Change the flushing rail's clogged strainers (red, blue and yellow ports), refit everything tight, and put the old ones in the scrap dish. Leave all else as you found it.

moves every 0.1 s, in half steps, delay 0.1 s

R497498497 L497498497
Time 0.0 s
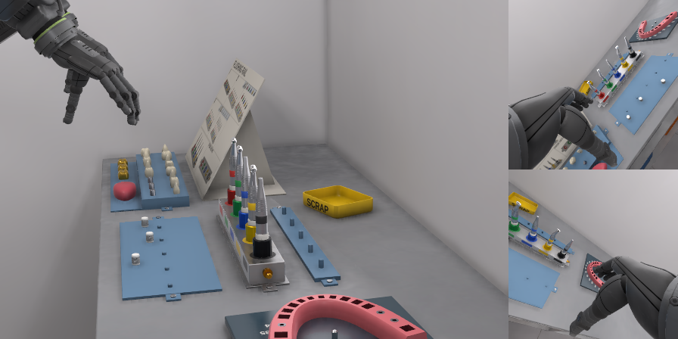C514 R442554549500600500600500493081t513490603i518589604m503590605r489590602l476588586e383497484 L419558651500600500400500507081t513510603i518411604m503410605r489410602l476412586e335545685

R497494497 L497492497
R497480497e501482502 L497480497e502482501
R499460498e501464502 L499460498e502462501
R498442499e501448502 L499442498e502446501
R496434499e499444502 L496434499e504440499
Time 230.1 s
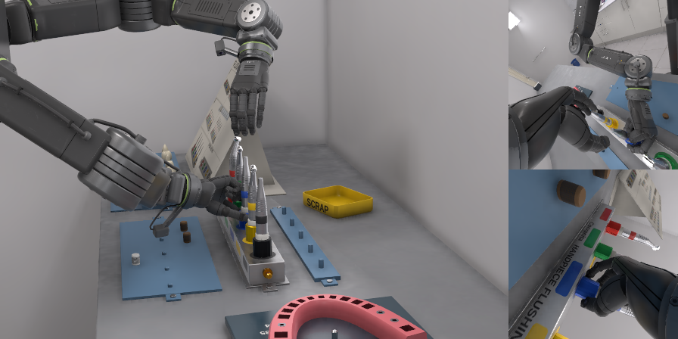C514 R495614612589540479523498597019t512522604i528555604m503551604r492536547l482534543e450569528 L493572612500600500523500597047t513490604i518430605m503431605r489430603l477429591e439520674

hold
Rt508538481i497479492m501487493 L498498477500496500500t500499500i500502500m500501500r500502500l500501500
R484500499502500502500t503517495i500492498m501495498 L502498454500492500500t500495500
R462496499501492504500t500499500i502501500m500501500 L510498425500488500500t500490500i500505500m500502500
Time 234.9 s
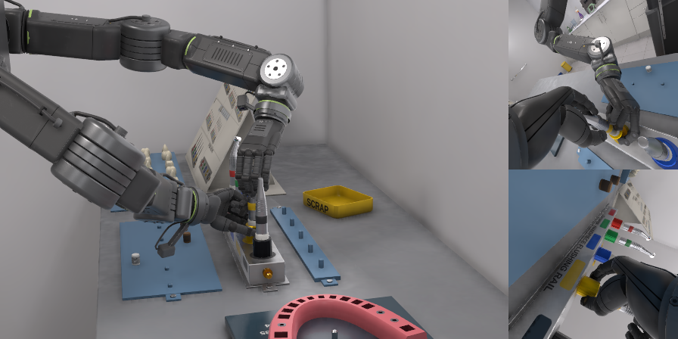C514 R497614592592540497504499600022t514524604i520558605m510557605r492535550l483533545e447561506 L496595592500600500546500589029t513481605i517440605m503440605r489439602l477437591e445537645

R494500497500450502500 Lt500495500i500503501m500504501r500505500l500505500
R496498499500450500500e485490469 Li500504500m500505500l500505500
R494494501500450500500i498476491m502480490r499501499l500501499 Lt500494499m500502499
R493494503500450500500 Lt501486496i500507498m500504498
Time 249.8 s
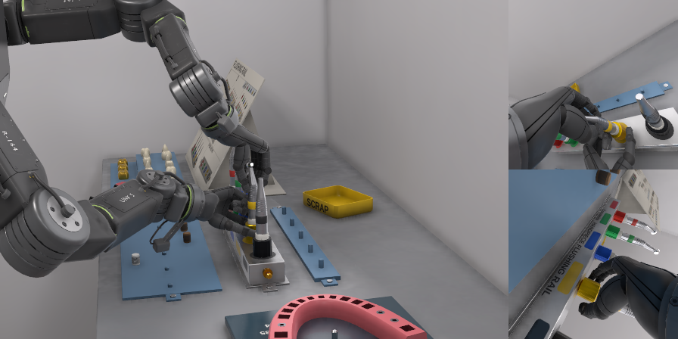C514 R497614592589541481521500598034t512516604i520561606m506563605r491534555l482532550e427585509 L496595593499600500423499437007t512471604i519450606m503455605r489457602l477456592e446520640

R498498502500514500500i499499500m500494500 L498496498500452498500t504490497i498508497m500503498
R498500502498504500500t500504500m500497499 L498496500500488498500t500499500i500501500m500501500
R498500500498492500500t500504500m500500499 L498498500500524500500t500501500i500499500m500499500r500499500l500499500e503496519
R498500498500482500500t500504500 L498498502500560500500t500502500i500499500m500499500r500498500l500498500e510506565
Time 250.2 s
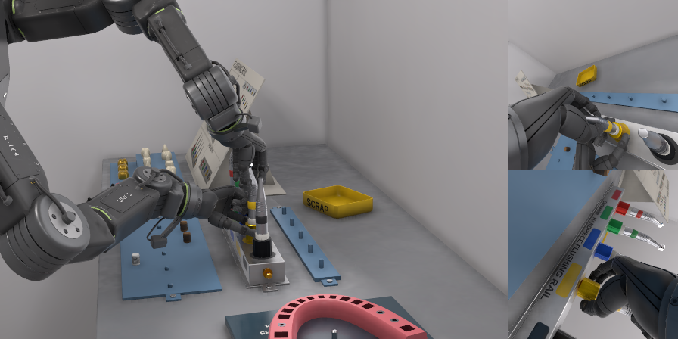C514 R497614592587541472530500595028t512519604i520561606m506558606r491534555l482532550e426588513 L496595592500600500448500415008t511472604i519449606m502454606r489457602l477456592e443516627

R496498497500474500500i500495499m500496499 L498500502500588500500t501502499i500498499m500498499r500497500l500497500e513524604
R498498498500468500500t501509498i500491498m499491498r500501498l501501498 L498498500500612500500t500503500i500498500m500497500r500496500l500496500e511538628
R498498500500464500500t502516495i499487497m499487496r500500497 L500498500498626500500t501507500i500493499m500489499r500492500l500489500e502536635
R496498497500462500500t502519494i499487497 L498496500498634500500t501508501i499492500m501486499r500487500l500485500
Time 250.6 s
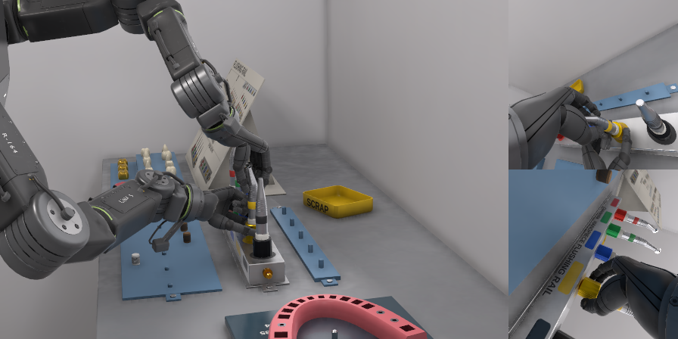C514 R497614592590541483519500598025t512522605i520560606m505558605r491534555l482533550e427585508 L496595592499600501418499443013t512474604i520446605m502452605r489454602l477453592e445518640

R494498497500462500500t502520494i499487497m500489496r500500498l500500498 L496496501498636498500t501506500i498495500m501487499r500488500
R495498495500462500500r500500498 L494498501498638498500m501494500r500491500
R494498497500462500500r500500498l500500498 L493498503498634500500t500501500m500500501e482510578
R494498497502464500500r500500498l501500498 L495498503498626500500
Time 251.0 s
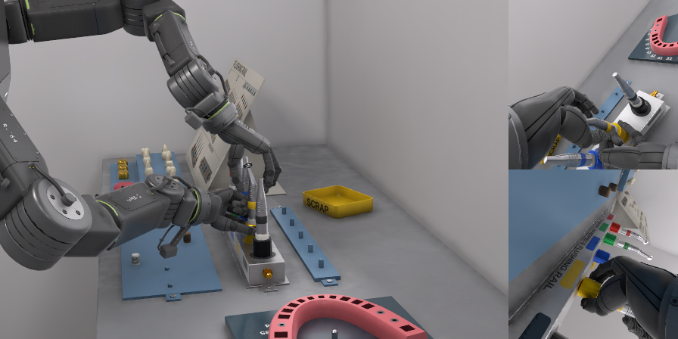C514 R497614593591541502498500600023t513522604i521558606m505556605r491534552l482533547e429579502 L496595592499600501401499515030t512481604i518439606m503438605r489441602l477439592e444520659

R496498497500466500500 L498498502498616500500
R496498497500468500500t502520493r500500498l500501498 L502496500496608499500
R496498497500470500500 L502496498496606499500e495580517
R496498497500468500500 L500496500496608499500t500495500i500506500m500505500r500504500l500504500
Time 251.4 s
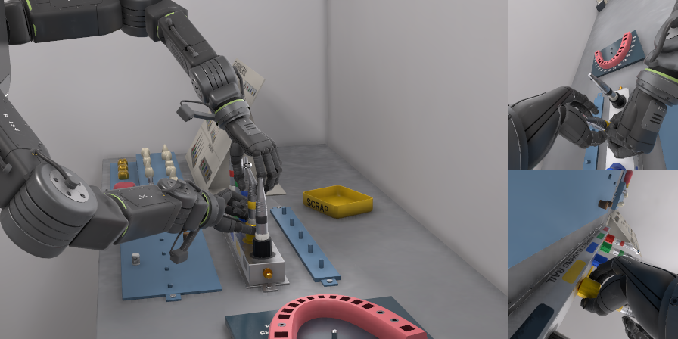C514 R497614593589541519479500598023t513522604i521558606m506556605r492534550l482534545e432574498 L496595593500600502433498574030t512482604i518440606m503440606r489439602l477438592e442522667

R496498497500466500500r500501498l500501499 L498498502498620500500m500506500
R496498497500464500500 L496498501498626500500t500495500i500506500m500506500r500504500l500504500
R497498495500466500500 L494498499496624499500t500495500i500506500m500506500r500504500l500505500
R497498495500470500500 L492498497496608501500i500506500m500506500r500504500l500506500
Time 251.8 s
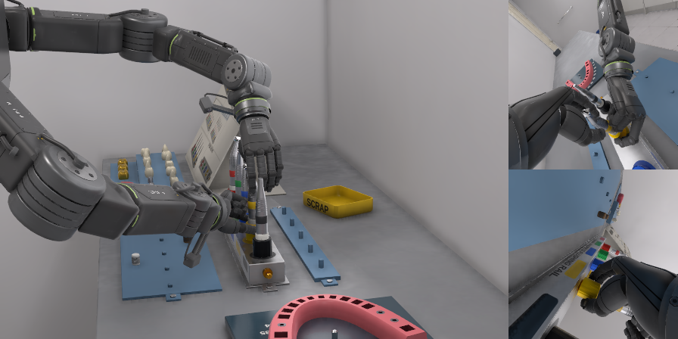C514 R497614593584541535462500592023t513521604i521558606m506555605r492534548l482535543e436567496 L496595593500600502490498599020t513477604i518445606m503445606r489443602l477442592e442537664

R497498495500478500500 L492498499498582500500t500496500i500507500m500506500r500504500l500506500e518506400
R494498497500484500500i498488497r500501499l500500499 L494498499500556500500t500496500i500501499m500506499r500504500l500506500e511492417
L496496501500532498500t500501500i500500499m500506500r500504500l500506500
Lt500497499i500505499m500501499r500506500l500508500
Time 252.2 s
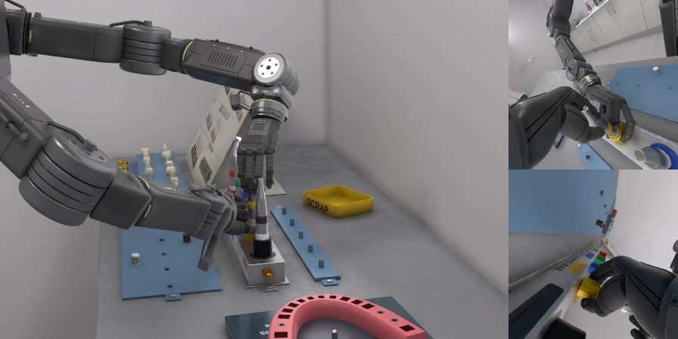C514 R497614593579540547449500586023t513522604i521558606m506556605r492535547l482535543e439563496 L496595592500600499540501592011t513475605i518450606m503452606r489447602l476449592e445540649

Lt500489497i499510498m501502499r500510500
L496498501t500483494i499511497m501503497
hold
Lt500484495i500511496m500504498l501501499
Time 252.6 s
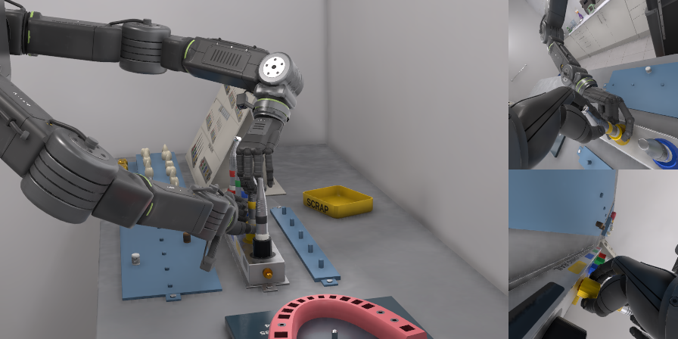C514 R497614593578541548447500585023t513522604i520558606m506556605r492535547l481535542e440563496 L496595592500600499546500589009t514474605i517451606m504453605r489457602l476456592e445539646

Lm500505498
R494498499500502500500t501512497i499493498m500494498 L496498499500494500500
R494498499500504500500t500502500i500499500m500499500 L496498501500484500500
R494498499500510500500t500499500i500501500m500501500 L496498501500464500500
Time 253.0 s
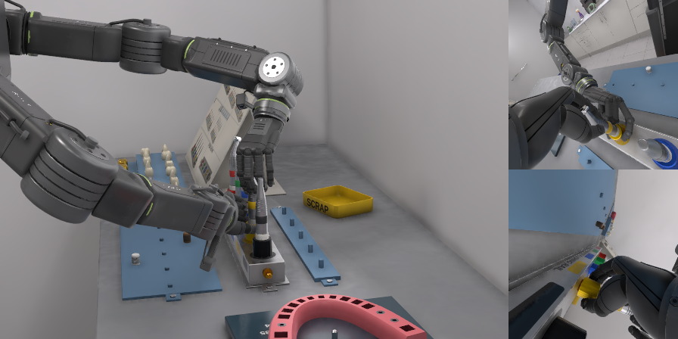C514 R497614593578541548448500585024t513521604i520558606m506556606r492535547l481535542e440563496 L496595592500600500545500589009t514473605i519451606m503453605r489459602l477457591e445539647

R496498501498518500500t500499500i500501500m500501500 L496498501500438500500
R495498503498526500500t500499500i500502500m500501500 L496498501500412498500e484482597
R495498503500532500500t500498500i500502500m500502500 L496498501500390498500
R495498503500534500500t500493500i500506500m500507499r500500501l500499502 L496498501500380500500t503483494i498511496e484434578
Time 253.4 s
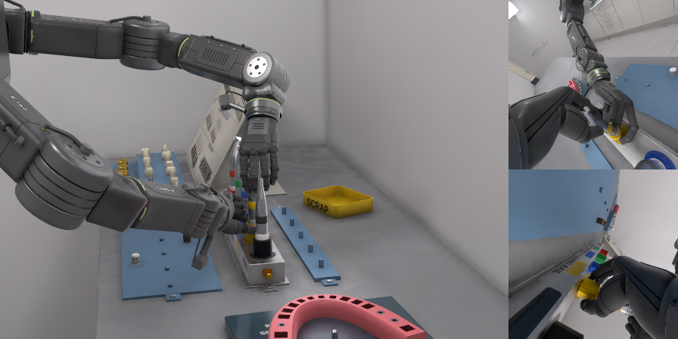C514 R497614593582541540456500590028t512519605i520561606m506559606r492535547l481535542e438564495 L496595592501600501511499599008t511473604i519452606m503452605r489459602l477457591e444538657

R497498504500532500500t501492499i500505499m500507499r500499505 L496498499498382500500t505482493i498512495m500506497
R498498502500532498500t501495500r500499504l501498505 L498498502496388499500t506480492i498513495m501507497
R498498502500530498500t500498500l500500503 L496498501496396499500t506479492e500408488
R498500502500528500500r500499505l500500502 L496498501496400499500t506479492m501507497e501446486
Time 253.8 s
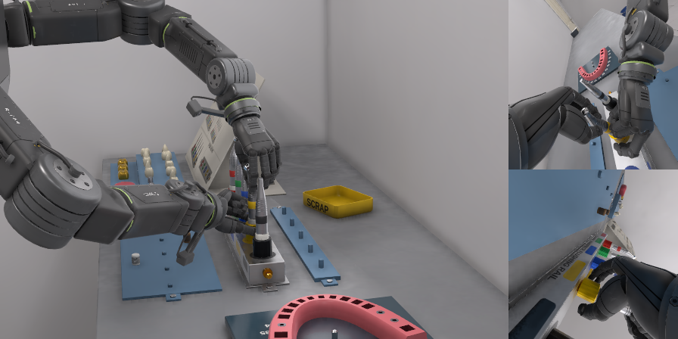C514 R497614593588541524474500596041t513512604i520566605m506566605r492534551l482533546e434571496 L496595592501600502448499585008t510473604i519452606m503452605r489459602l477457591e442525667

R497500504500528500500t500501500l500500501 L496500501498400500500
R497500504500530500500l501500502 L496500501498390500500t507480492i498514494
R495498505500534498500l501499503 L498498502498378498500
R497496504498536498500 L498498502498368498500e518518436
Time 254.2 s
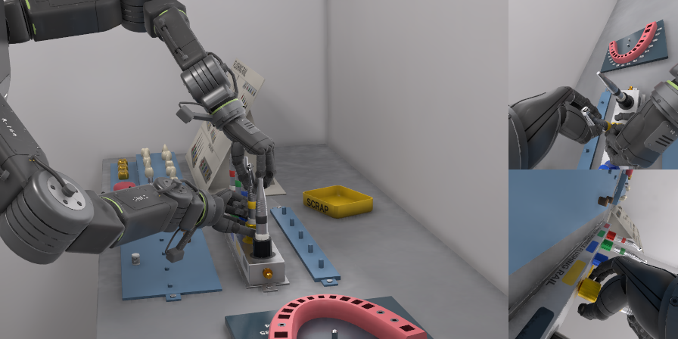C514 R497614593591541510489499599041t513513604i520566605m506566605r492533555l482533548e431577499 L496595592499600501410499544008t510471604i519451606m503451606r489459602l477457591e442519664

R497496506498538500500 L498498500500362498500t508481493i498515494m501509496
R497498506500538500500 L498498500500360498500
R497500504500538500500t500502500i500498500m500498500 L496500499502360500500e514512381
R499498504500536500500t500505500i500495500m500495500 L494500499502370500500e504482367
